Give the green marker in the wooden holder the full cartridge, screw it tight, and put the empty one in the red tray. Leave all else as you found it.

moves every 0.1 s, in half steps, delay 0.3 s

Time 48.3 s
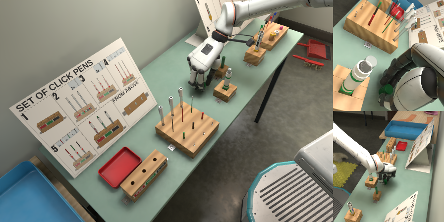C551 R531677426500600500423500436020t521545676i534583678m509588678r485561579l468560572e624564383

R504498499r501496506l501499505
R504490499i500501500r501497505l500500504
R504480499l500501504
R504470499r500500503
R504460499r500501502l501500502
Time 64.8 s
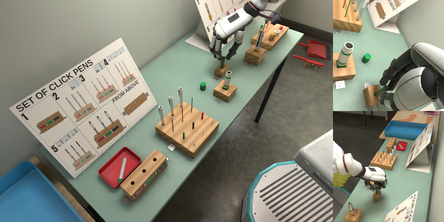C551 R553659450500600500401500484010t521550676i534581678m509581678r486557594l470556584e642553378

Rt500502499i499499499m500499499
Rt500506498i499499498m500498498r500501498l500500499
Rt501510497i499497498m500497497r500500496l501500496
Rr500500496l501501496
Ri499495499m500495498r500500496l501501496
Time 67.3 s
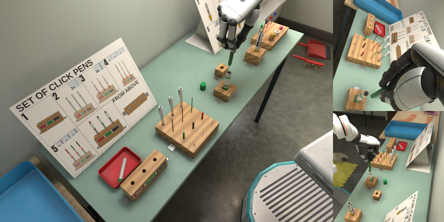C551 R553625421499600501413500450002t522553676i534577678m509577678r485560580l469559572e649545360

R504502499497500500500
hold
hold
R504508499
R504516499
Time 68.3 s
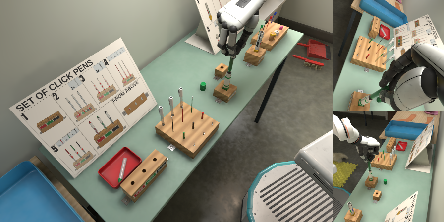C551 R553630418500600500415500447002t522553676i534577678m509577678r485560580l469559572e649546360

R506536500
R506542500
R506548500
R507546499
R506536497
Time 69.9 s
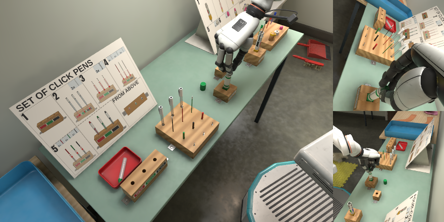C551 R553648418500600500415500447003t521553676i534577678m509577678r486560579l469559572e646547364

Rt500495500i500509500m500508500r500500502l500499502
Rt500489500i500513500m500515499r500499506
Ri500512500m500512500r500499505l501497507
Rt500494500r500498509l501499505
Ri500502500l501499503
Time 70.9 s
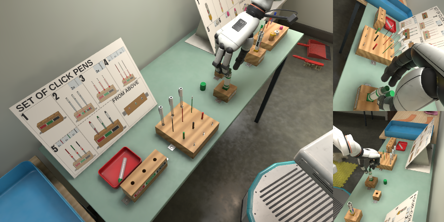C551 R553648418500600500415500447032t521540676i534593678m509593678r486557591l470556580e646547364

R500460500
R482460507500496500500r500500501
R462470515501492499500
R436488526500490500500
R422502532500486500500
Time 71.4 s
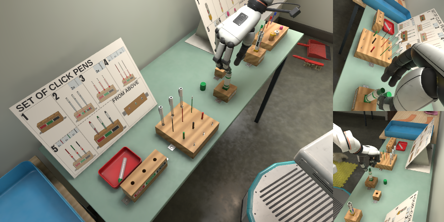C551 R553642418499600500415499447032t521540676i534593678m509593678r486557593l470555584e647546362

R428524529500488500500
R442544520500490503500
R467570512500494503500
R489592503
R500596497
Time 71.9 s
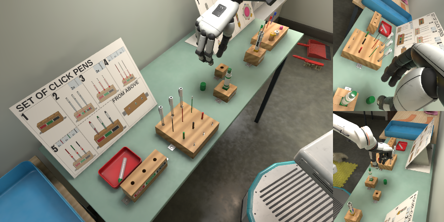C551 R535639425501600500421501439032t521540676i534593678m509593678r486557594l470556585e634554374

R503586497
R504564499
R507540499
R507518499
R504506499
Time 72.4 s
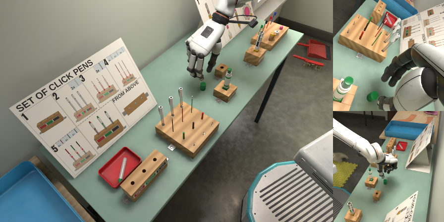C551 R530663427501600499423500436032t521540676i534593678m509593678r486557594l470556585e625561382

hold
hold
R506512500
R507526502
R507536502
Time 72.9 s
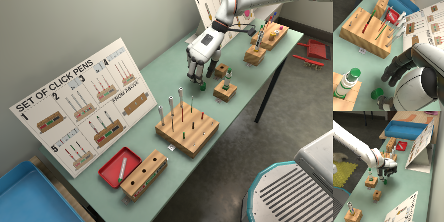C551 R530667427500600500423500436032t521540676i534593678m509593678r486557594l470556585e625562382

R506534500
R504530499
R503522497
R503512497
hold
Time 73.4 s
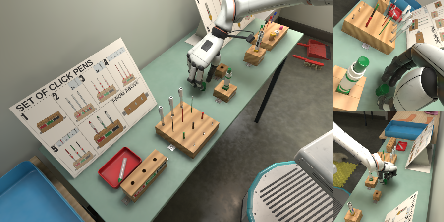C551 R531675427500600500423500436032t521540676i534593678m509593678r486557594l470556585e623564384

hold
Rt500502500i500496500m500497500
Rt500505500i500494500m500495500
Ri500494500m500495500
Rt500504500i500494500m500495500
Rt500504500i500494500m500495500
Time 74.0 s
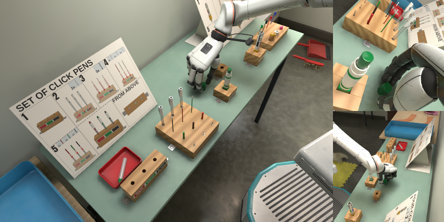C551 R530677427500600500423500436029t521541676i534591678m509592678r486557594l470556585e623564384

Ri500493499m500495500
Rt500499500i500496499m500495500
Rt500503499i499498499m500499499r500500499
Rt501508498i499497499m500499499r500501497l501500498
Rt501512497i499496499m500498498r500500496l501501496
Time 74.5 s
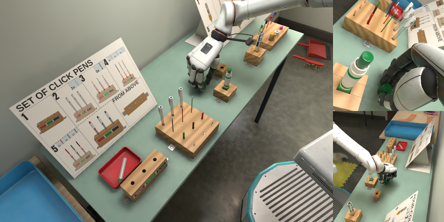C551 R530677427500600500423500436017t521546677i534583679m509585678r486557594l470556585e623564384

R504498499r500500496
R504488499500496500500i499494498m500496498r500500496l501501496
R504474499500492500500r500500496l501501497
R504454499501488501500r500501496l501501497
R504434499500484500500r500501496l500501497
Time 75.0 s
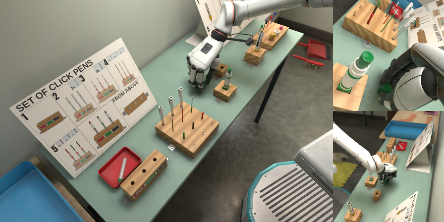C551 R531676427500600500423500436015t522547676i534583678m509584678r486557590l470556581e623564384

R504414499500478500500
R504406499500476500500r499501496l500501497
R506402497499474499500
R509404494500472497500r499501497l500501497
R523420489500470497500
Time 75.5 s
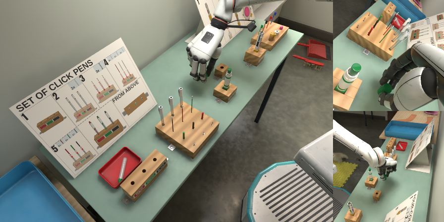C551 R530659427499600501434500425015t521547676i534582678m509584677r486558584l470558576e625562382

R543442484497466497500r500502498
R564470477497462497500
R578490471499462496500
R572500471499468496500
R557502478499474496500
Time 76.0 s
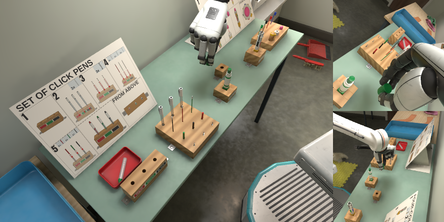C551 R535639425499600501455500411015t521547676i534582678m509584677r486559580l469559573e625562382

R541504485499482496500
R531504489497488497500
R520502495497494497500
hold
hold
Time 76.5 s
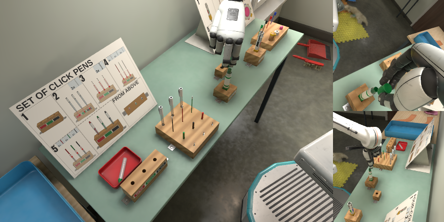C551 R550638419499600501481501402015t521547676i534582678m509584677r486560580l469559572e630557377

R504502499
hold
hold
R504500496
hold
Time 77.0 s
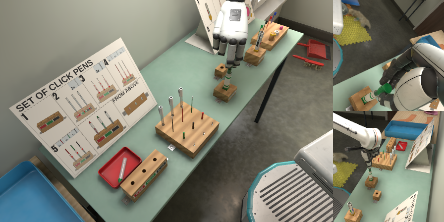C551 R552639419500600500483500401015t521547676i534582678m509584677r486560580l469559572e630557377

hold
hold
R506512497
R507522499
R507526499
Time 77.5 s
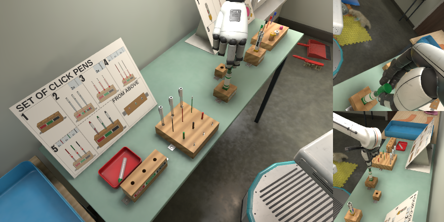C551 R552639418500600500483500401015t521547676i534582678m509584677r486560580l469559572e630556377

R504524499
R504518499500510500500
R504510499500522500500
R506502497501534501500
R506502497500542503500t502510498r499501499
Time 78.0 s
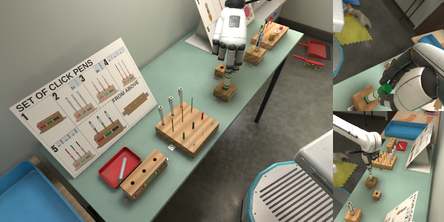C551 R553644418500600500482500402015t521547676i534582678m509584677r486560580l469559572e630557377

R504502499500546503500
R504504499500552503500
R506504497501556501500
R507504499503560503500
R504502499501566504500
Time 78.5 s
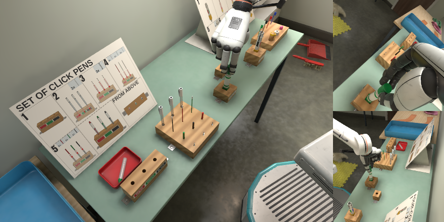C551 R553646418501600500444500417015t522547677i534582678m509584677r485560579l469559572e638552372

R504500499501568504500
R504500499503572503500
R506500497503576503500
R506500497503568503500
R504500499503558503500
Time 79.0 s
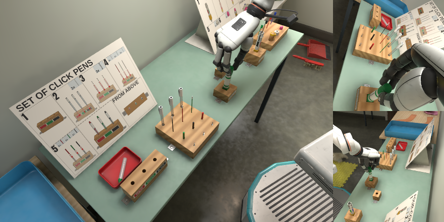C551 R553647418501600499409501460015t522547677i534582678m509584677r485560579l469559572e647546362

R504500501503554503500
R506500500501550501500
R507500499501544501500
R504500499503538500500
R504500499503534500500
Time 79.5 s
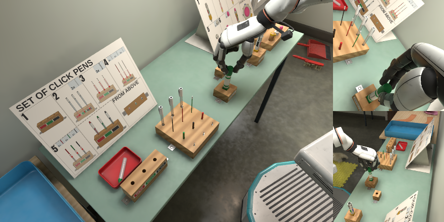C551 R553647417500600499403501522015t522547677i534582678m509584677r485560579l469559572e659543346

R504500499503532500500
R504500499501534501500
R504500499500534500500
R504502501501534499500
R504502501501534499500
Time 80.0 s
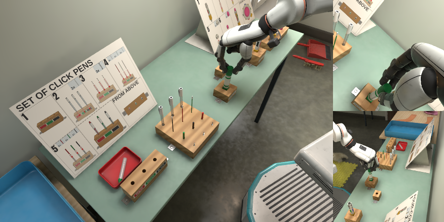C551 R553647417500600500414500551015t522547677i534582678m509584677r485560579l469559572e663542342

R504500499500534500500
R504500499501534499500
R506500500501534499500
R503502500501538499500
R503502500501552499500
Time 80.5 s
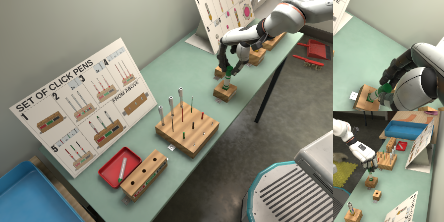C551 R552647417500600499438500578015t522547677i534582678m509584677r485560579l469559572e664542342

R503500500501566499500
R503502500501576499500
R501502501499586499500
R501502501499594499500
R503502500499600496500
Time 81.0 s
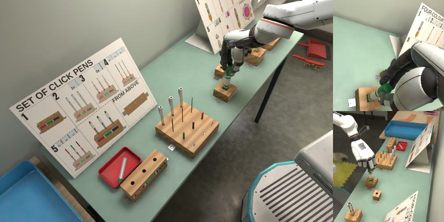C551 R552647417499600500479500598015t522547677i534582678m509584677r485560579l469559572e659543344

R501502499499602496500
R501504499497602497500
R506504500497602497500
R506504500496602499500
R506504500496604499500
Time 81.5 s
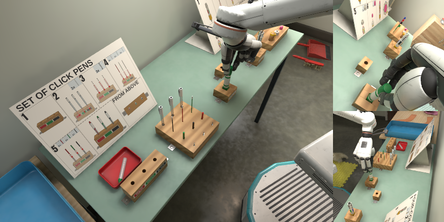C551 R552647418499600501566500576015t522547677i534582678m509584677r485560579l469559572e636547352

R507504499496604499500
R509506497497604500500
R510506496497602500500t501510497m499497500r500501500
R510506496496600501500
R509504497497592503500
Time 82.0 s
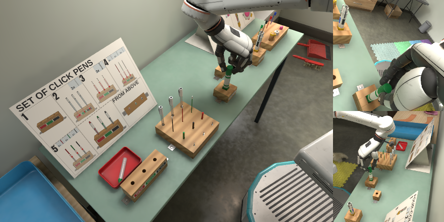C551 R552647418500600501599500487015t522547677i534582678m509584677r485560579l469559572e616560366

R509502497497584503500
R509502497497578503500
R506500497499574504500
R506500497499560504500
R506500497499542504500
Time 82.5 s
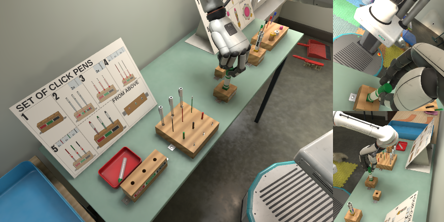C551 R552647418502600501554500416014t521548676i534582678m508584678r486561579l469559572e615566378

R504500499499522504500
R504500499499508504500
hold
hold
R506500497501498501500t502506498i499496499
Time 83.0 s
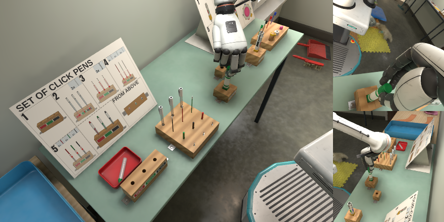C551 R552647418501600500515500401014t521548676i534582678m508584678r486561579l469559572e623562380

R506500497501496501500t500501500i500499500m500499500
R504500499500490500500t500499500i500501500m500501500l500500501
R503502497500484500500t500499500i500501500m500502500l500500501
R503502497500470500500t500499500i500502500m500503500l501500500
R506502497500456500500t500498500i500503500m500503500l501500500
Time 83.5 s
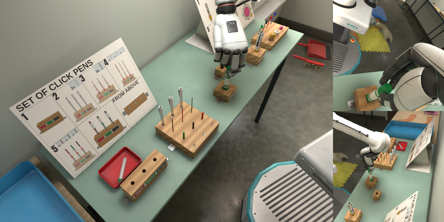C551 R553647418500600500519500402017t521546677i535583679m508584679r486561580l469559573e623562380

R506504494501438499500t500495500i500507500m500506500r500499502l500499502
R507504493501424499500t500496500i499506500r500500505l501496504
R504504493501416499500t500499500m500503500r500498505l500498504
R506506494501410496500r500495506l502497505
R507504496501404496500r500497506l501499507
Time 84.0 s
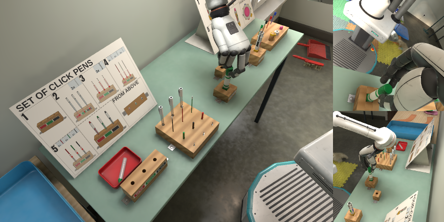C551 R552647418499600500562501422028t521541676i534590678m508591678r486560582l469558575e616565378

R507502496503402497500t501500500r500498505
R506500497503400497500r500500503l500501504
R504500499503400497500r500500503
R506500500503398500500l501500501
R506498497503398500500r500501502
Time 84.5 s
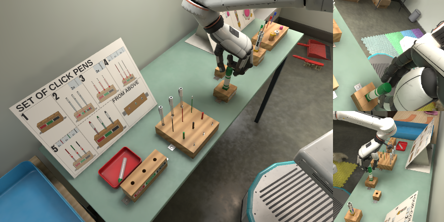C551 R552647418499600499600501491028t521542677i534591678m508592679r486556590l469555583e615562369

R506496497503400500500
R504496499503400500500
R504496499504398501500
R507496499503398503500
R507498499503400503500
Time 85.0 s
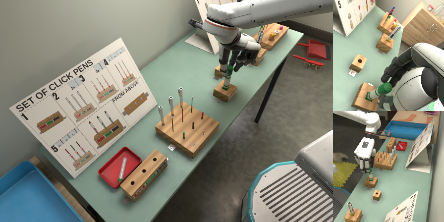C551 R552648417501600499564501577028t522542677i534591678m508592679r486557593l470556585e630550355

R507498499503404503500
R507496499501418504500
R506496500501438504500
R506496500500446503500
R506498500500448503500
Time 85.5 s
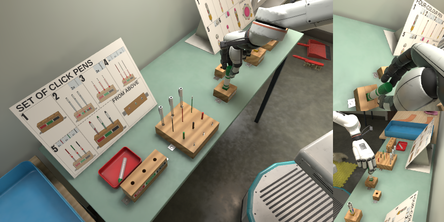C551 R553648417501600500469501595028t522542677i534591678m508592679r486557593l470556584e659543344

R507498502500456503500
R507498502500462503500
R506498503500466503500
R506498503500468503500
R507498502499466504500
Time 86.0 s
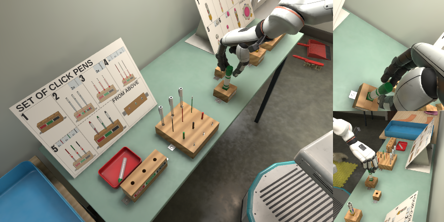C551 R553648417502600500433501574028t522542677i534591678m508592679r486557593l470556584e664542342

R507498502497466503500
R506500503499466501500
R506500503499464501500
R506500503499464501500
R506500503499464501500
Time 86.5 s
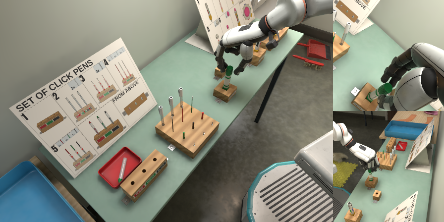C551 R553647417501600501413500549028t522542677i534591678m508592679r486557593l470556584e663542342

R504500501499462501500
R506500500499456501500
R507502502499446501500
R506502503499440501500
R503500503497434500500
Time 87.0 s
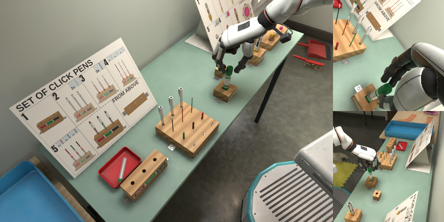C551 R553647417500600501401500514028t522542677i534591678m508592679r486557593l470556584e659543346

R504502501499422499500
R504502501499412499500
R504502501497406497500
R504502501497404497500
R503504500499416496500
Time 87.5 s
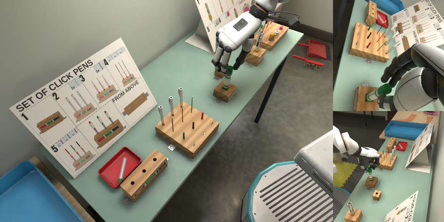C551 R553647418499600502413500450028t522542677i534591678m508592679r486557593l470556584e649545359

R501504499499430496500
R501502496499448496500
R503502497499468496500
R503500500499484496500
hold
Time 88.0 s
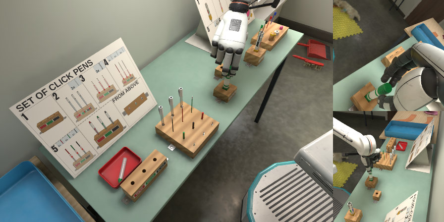C551 R552647418498600501474500404028t522542677i534591678m508592679r486557593l470556584e633555375

hold
hold
hold
hold
R506500500
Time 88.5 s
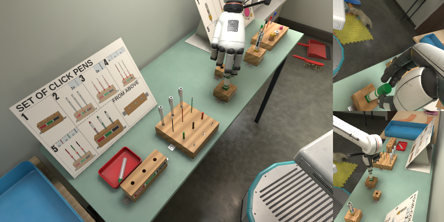C551 R552647418500600500484500401028t522542677i534591678m508592679r486557593l470556584e629558378

hold
hold
Ri500498499m501498499
Rt500505500i500493499m501494499
R504500499500502500500i500494500
Rm500495500
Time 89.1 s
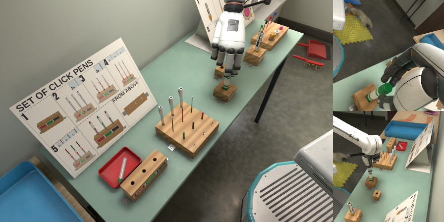C551 R552647419500600500484500401028t522542677i534591678m508592679r486557593l470556584e629558378

R506500500500502500500t500504500i500496500m500495500
R504500499501504501500t500499500i500494500m499500500
R504500499501508501500t500501500i500499500m500499500
R504500499500512500500t500505498i499499499m500498499r500500499
R504502499499516501500t501510498i499498499m500496499r500500496l500500496
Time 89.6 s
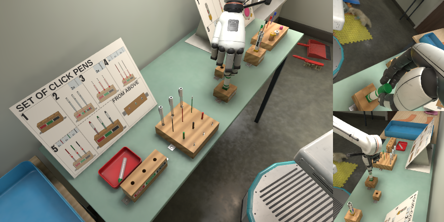C551 R553647418500600500483500402018t522546677i534584678m509585678r486557593l470556584e629558378

R506502500499528501500t501507498i499498499m500497499l501500496
R506500500501544501500t500507499i500497499r500500496l501501496
R507500499501562501500t500507498i499496498m500496498r500500496l501501496
R507500499500576503500t501508498m499495498r500501496
R507498499500588503500t501509497i499495498r500501496l500501497
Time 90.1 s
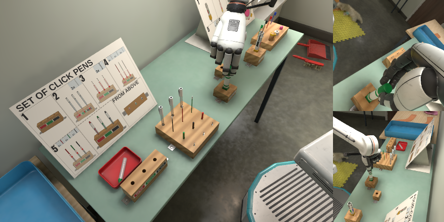C551 R552648418500600500468500405016t522547676i534584678m509585678r486557590l470556581e632556377

R507498499501594504500i499495499r500501496l500501497
R507498496503594503500r500501496l500501497
R507498496503586503500r499501496l500501497
R506498497503574503500
R506498500504560504500r499502498l500501498
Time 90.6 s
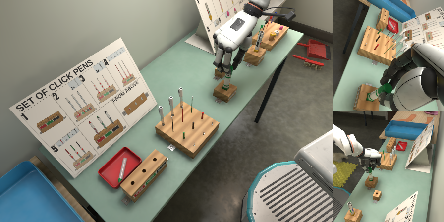C551 R553648418501600499413501452015t522548676i534584678m508584678r486558584l470557576e646547363

R506500500503552503500
R504500499501546501500
R504500499503544500500
R504498499503540500500
R506498497503536500500
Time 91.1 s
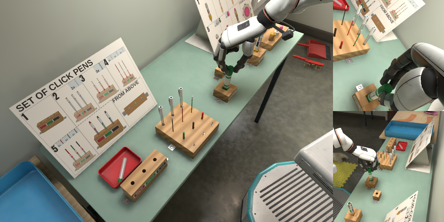C551 R553648418500600499402501520015t521547676i533583678m508584678r485560580l469559572e659543346

R504500499503534500500
R504500499503534500500
R504500499501532499500
R504500499500534500500
R504500501500536500500
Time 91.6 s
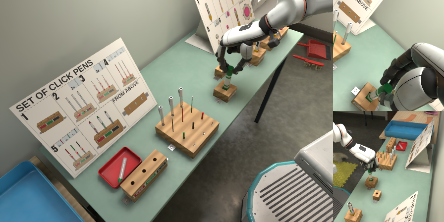C551 R553648418500600500416500554015t521547676i533583678m508584678r485560580l469559572e664542342

R504500501501536499500
R504500499501536499500
R504500499501538499500
R504500499501540499500
R503500500501554499500
